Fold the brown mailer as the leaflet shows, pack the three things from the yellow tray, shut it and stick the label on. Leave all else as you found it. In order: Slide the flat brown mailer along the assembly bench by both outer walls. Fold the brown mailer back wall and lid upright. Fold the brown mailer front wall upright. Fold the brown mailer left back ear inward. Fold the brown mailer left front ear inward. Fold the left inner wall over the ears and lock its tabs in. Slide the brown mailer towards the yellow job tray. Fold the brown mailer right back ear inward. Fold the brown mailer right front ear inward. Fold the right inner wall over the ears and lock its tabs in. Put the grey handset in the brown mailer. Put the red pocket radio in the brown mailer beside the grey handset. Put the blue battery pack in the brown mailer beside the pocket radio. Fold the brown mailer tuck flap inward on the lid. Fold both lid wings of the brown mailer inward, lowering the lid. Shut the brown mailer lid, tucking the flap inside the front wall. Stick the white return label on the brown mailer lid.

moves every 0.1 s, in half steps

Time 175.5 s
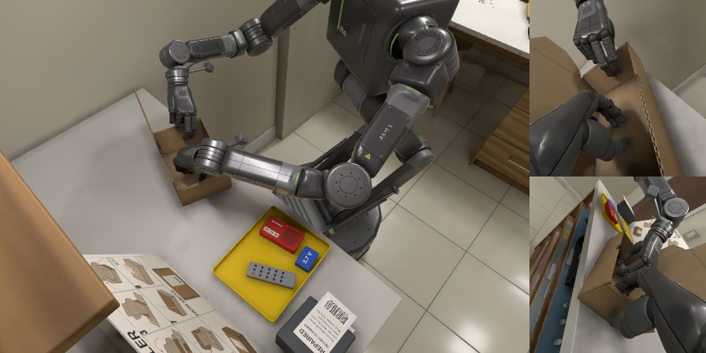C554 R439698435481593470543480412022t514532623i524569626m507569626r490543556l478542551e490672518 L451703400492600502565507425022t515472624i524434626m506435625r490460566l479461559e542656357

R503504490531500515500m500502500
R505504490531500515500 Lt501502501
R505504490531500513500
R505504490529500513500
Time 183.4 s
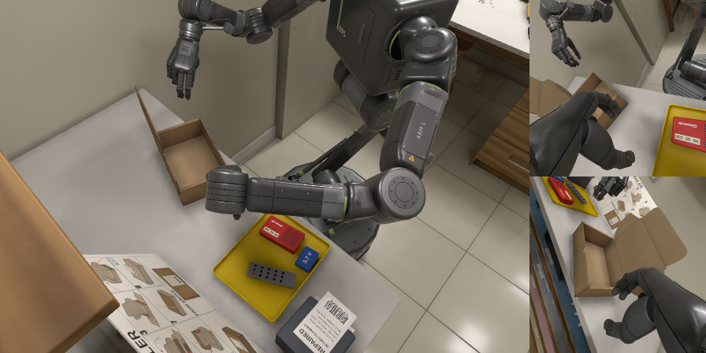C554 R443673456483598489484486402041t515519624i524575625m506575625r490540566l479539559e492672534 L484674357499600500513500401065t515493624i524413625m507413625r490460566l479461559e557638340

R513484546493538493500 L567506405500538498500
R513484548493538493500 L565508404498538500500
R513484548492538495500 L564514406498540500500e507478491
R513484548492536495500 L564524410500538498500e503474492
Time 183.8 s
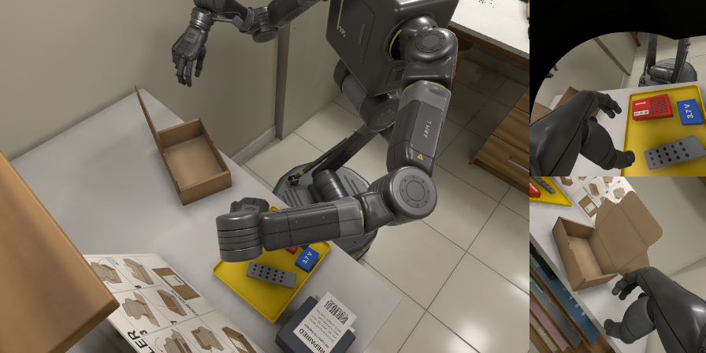C554 R445670465483598488457482412041t515519624i524575625m506575625r490540566l479539559e497675541 L497676337499600500485500401065t515493624i524413625m507413625r490460566l479461559e561635338

R513484548493536493500 L552550423498530498500e498490498
R511482547493538493500 L538578446498522500500e491512505
R513484546493538493500e523514512 L521588472498514500500e487526511
R513484546492538495500e523514511 L509578489e487526513
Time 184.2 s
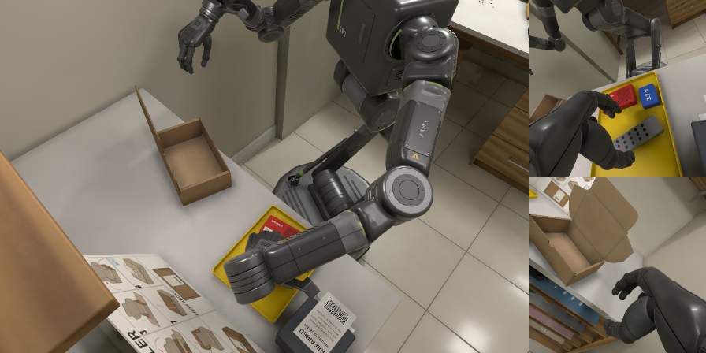C554 R447667473484598487437480425041t515519624i524575625m506575625r490540566l479539559e502677545 L504690327500600501472500404065t515493624i524413625m507413625r490460566l479461559e560636339

R512486541494534495500 L502552500
R508486535494528495500
R506492523496516498500 L502502502
hold
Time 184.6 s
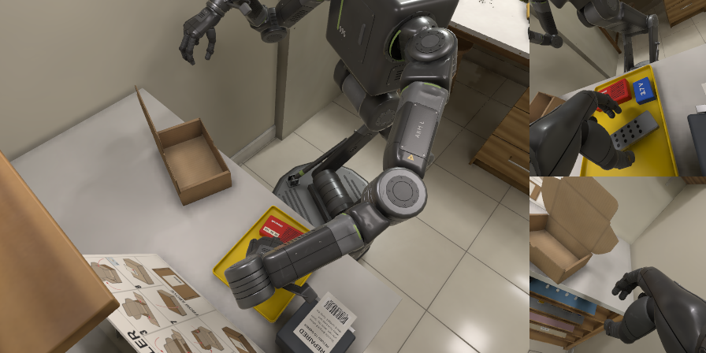C554 R449665480484598486423479440041t515519624i524575625m506575625r490540566l479539559e505679547 L504697326500600500471500404065t515493624i524413625m507413625r490460566l479461559e559638340

R502498504
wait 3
R502498502 L500496502
R504496504 L500496504
hold
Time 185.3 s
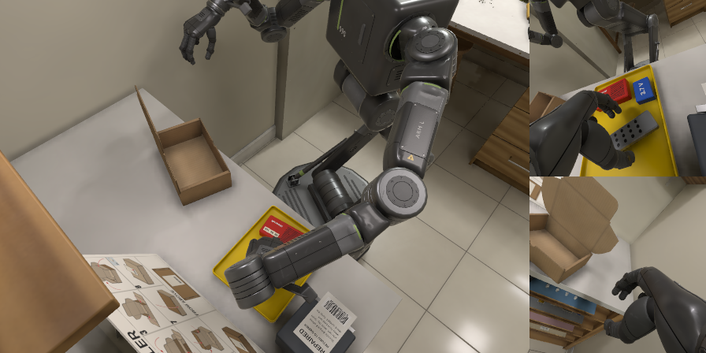C554 R449665480484598486423479440041t515519624i524575625m506575625r490540566l479539559e505678547 L504697326500600500471500404065t515493624i524413625m507413625r490460566l479461559e559638340

hold
hold
L500510500t500497500i500504500m500503500
L498522498t500491500i500509500m500509500
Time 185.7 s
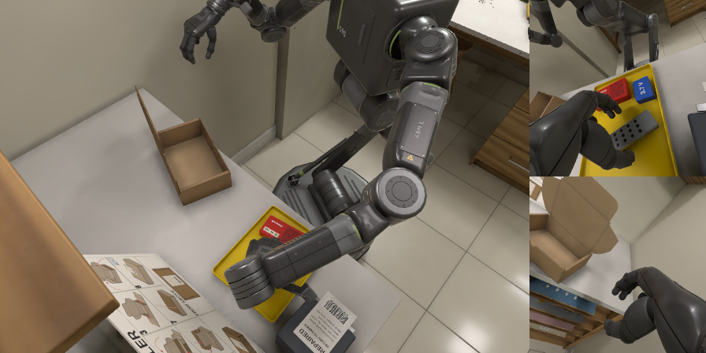C554 R450664480484598486423479440041t515519624i524575625m506575625r490540566l479539559e505678547 L504698326500600500471500404062t515492624i524415625m507415625r490460566l479461559e558639340

L500528500t500488500i500512500m500512500
L500524502t500489500i500512500m500512500
L500516502t500490500i500512500m500512500
L500508502t500490500i500505500m500505500
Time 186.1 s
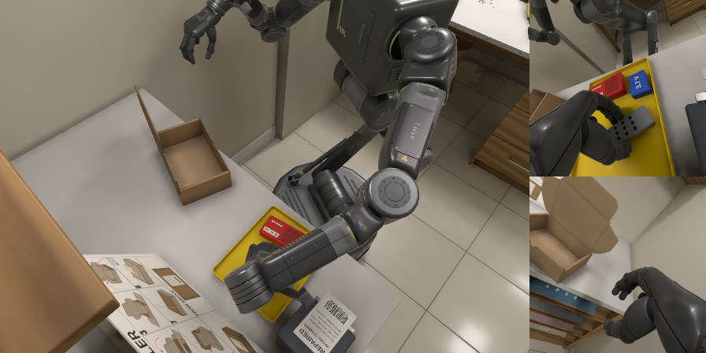C554 R450664480484598486423479440041t515519624i524575625m506575625r490540566l479539559e505678547 L503703326500600500471500404034t515479625i524430625m507430626r490460566l479461559e556641341

Lt500497500i500505500m500505500
Lt500495499m500503499
Lt502482495i499510497m499510496r500499498l500500498
Lt503469489i498515495m499515493r500500497l501500497
Lt503470490m499514494
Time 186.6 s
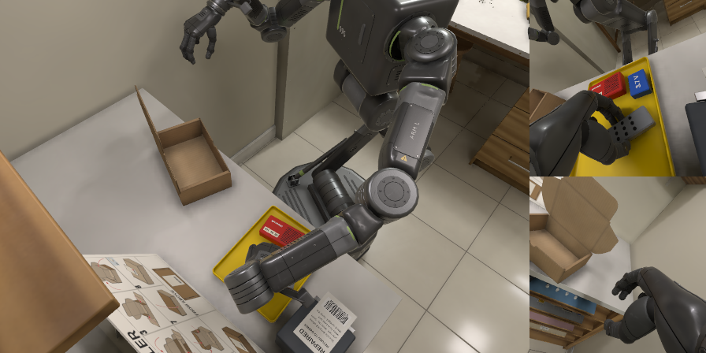C554 R450664480484598486423479440041t515519624i524575625m506575625r490540566l479539559e505678547 L503703326500600500471500404030t515477624i524432625m506432625r490460564l479461557e556641342

Lt503470490i498516496m499516495r500500497l501499497
Lr500500497
Lt503471491m500515495l500500498
L502490502t502474492i498514496m500513495r500500497l500500498
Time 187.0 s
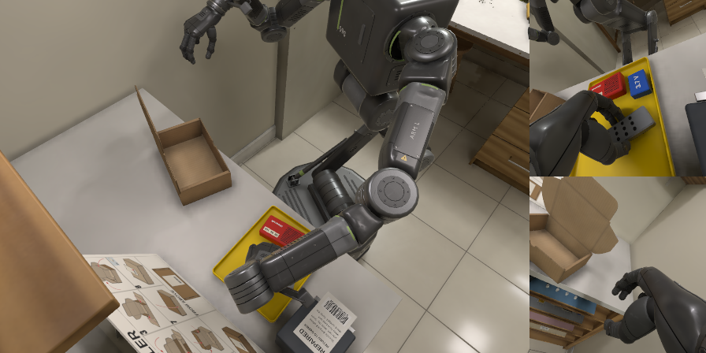C554 R450664480484598486423479440041t515519624i524575625m506575625r490540566l479539559e505678547 L503703326500600500471500404030t515477624i524432625m506432625r490460561l479460555e556641342

L502478500t502478494i499512497m500511496l500500498
L502460500t501481495i499510497m500510496r500499497l500499498
L502444502t501483496i499509498m500509497l500499498
L500434502t501485496i499508498m500508497r500499498
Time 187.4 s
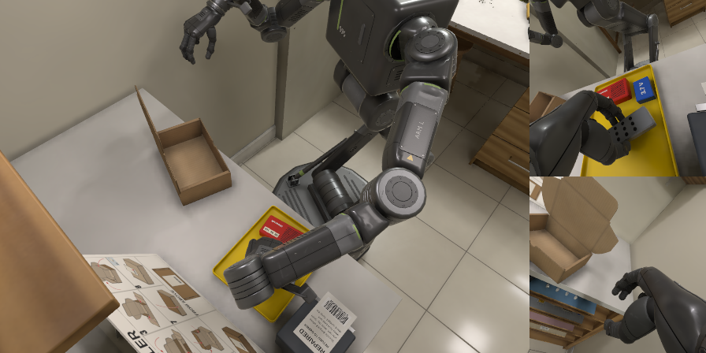C554 R450664480484598486423479440041t515519624i524575625m506575625r490540566l479539559e505678547 L503695326500600500471500404031t515478624i524432625m507432625r490459558l478459552e558638340

L500436502t501485497m499507498l500499499
L502458502t501484496r500499499l500499499
L502482502t502480495i498509498m499509497
Lt502479495i498510498r499499499
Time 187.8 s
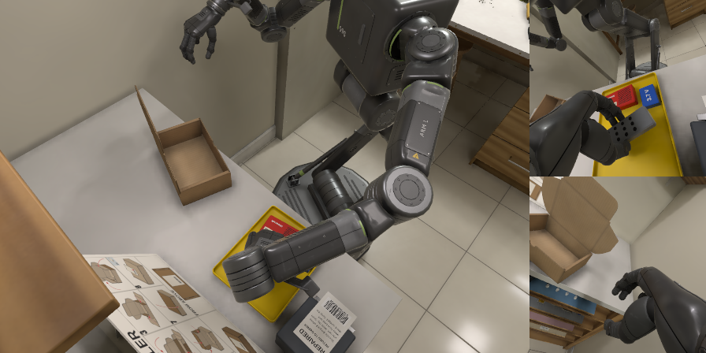C554 R450664480484598486423479440041t515519624i524575625m506575625r490540566l479539559e505678547 L503688326500600500471500404031t515478624i524432625m506432625r490458557l478458551e559636339

Li499510497m500510496r499499499
L500492504i499511497
L497462510500498500500e501480492
L488432521500494500500e503462488
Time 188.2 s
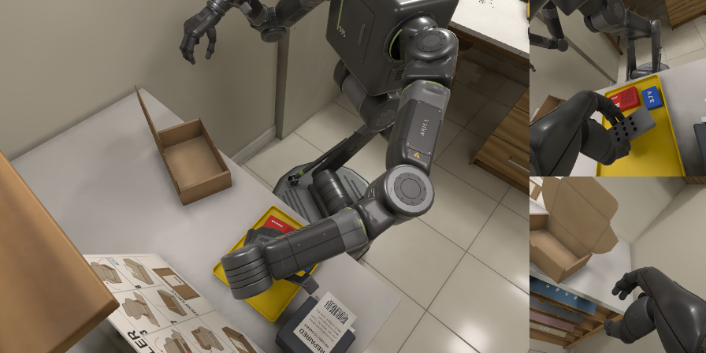C554 R450665480484598486423479440041t515519624i524575625m506575625r490540566l479539559e505678547 L503683327500600500472500404031t515478624i524432625m507432625r490457556l478458551e559634338

L470432551500486500500r500499500e505470492
L453452579500478500500
L441472596500472500500
L439486600502472500500
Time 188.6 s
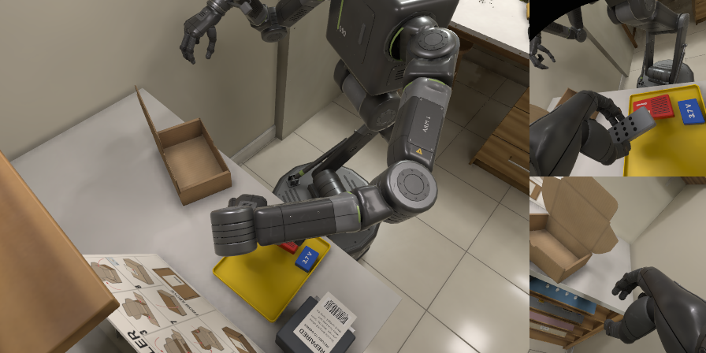C554 R450664480484598486423479440041t515519624i524575625m506575625r490540566l479539559e506678547 L493675343500600499488499401031t515478624i524432625m507432625r490457556l478458551e559631338

L437492602502470500500
L439492600500470500500e479508510
L437492602500470502500
L437492600500470502500
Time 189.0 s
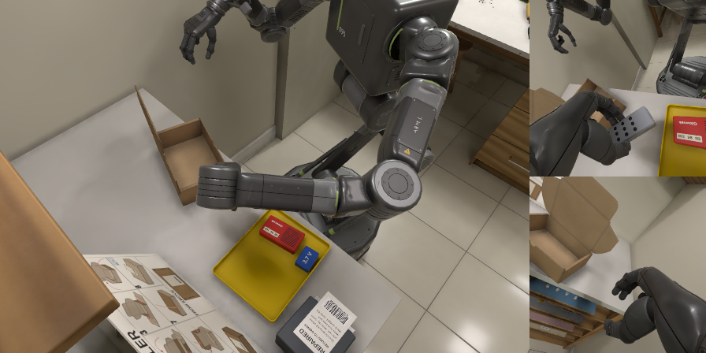C554 R450665480484598486423479440041t515519624i524575625m506575625r490540566l479539559e505679547 L479674364500600499509499400031t515478624i524432625m507432625r490457556l478458551e554633340

L435496600502470502500
L433500595502470502500
L428504593500468500500
L426510591500468500500
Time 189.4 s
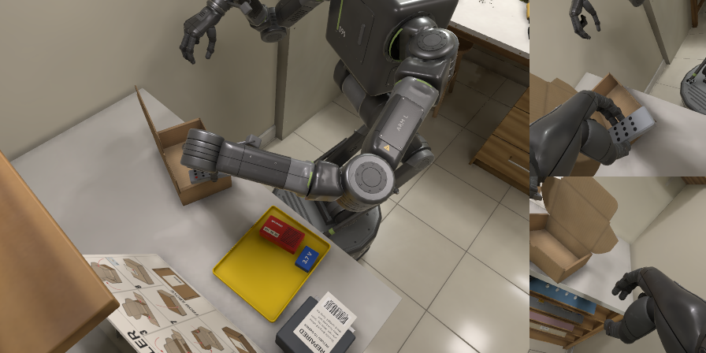C554 R449664481484598486423479440041t515519624i524575625m506575625r490540566l479539559e505679547 L465674384501600500531500405031t515478624i524432625m507432625r490457556l478458551e545636346

L431522583500470502500
L438540572500472502500
L461566544500482502500
L484586520500492502500
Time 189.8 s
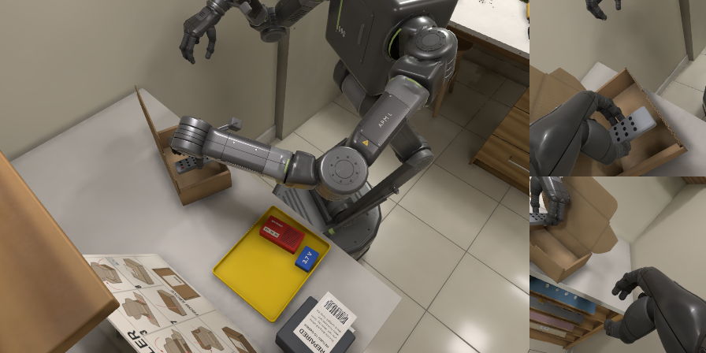C554 R449665481484598486423479440041t515519624i524575625m506575625r490540566l479539559e505679547 L454685397500600500545500411031t515478624i524432625m507432625r490457556l478458551e536641354

L498594502
L502590498
L502568498e503524512
L502544500
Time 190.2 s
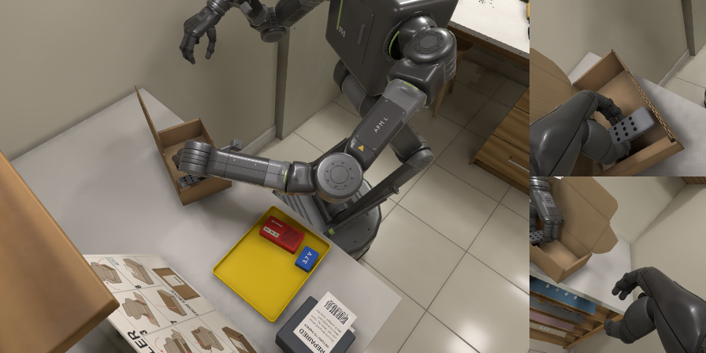C554 R449664481484598486423479440041t515519624i524575625m506575625r490540566l479539559e505679547 L453701397500600500546500411031t515478624i524432625m507432625r490457556l478458551e537649357

L502520500
hold
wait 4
L502498498
hold
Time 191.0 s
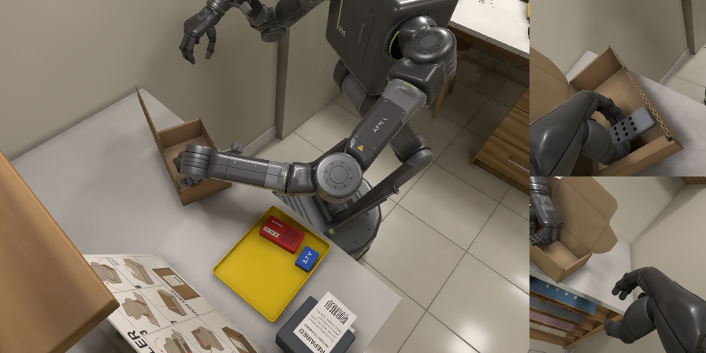C554 R449665481484598486423479440041t515519624i524575625m506575625r490540566l479539559e505678547 L454703397500600500546500411031t515478624i524432625m507432625r490457556l478458551e537649358

L502498498
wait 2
Lt501489498i499505499m500505499
L502500500t500499500i500501500m500501500
Lt500501500i500499500m500499500
Lt500501500i500498500m500498500
Lt500502500i500498500m500498500
Lt500502500i500497500m500497500
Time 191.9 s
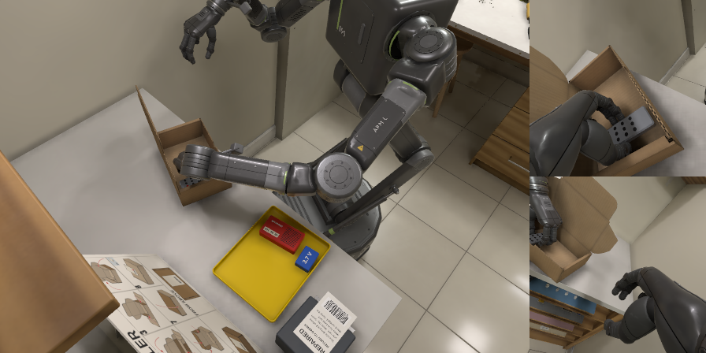C554 R449665481484598486423479440041t515519624i524575625m506575625r490540566l479539559e505678547 L454704396500600500546500411035t515480625i524430626m507430626r490457556l478458551e537650358

Lt500508500i500491500m500491500r500502503l500501503
Lt500515500i500486500m500486500r500501503
Lt500522499i500483500m500483500r500502507l501502506
Lt501524498i500482500m500482500l500501503
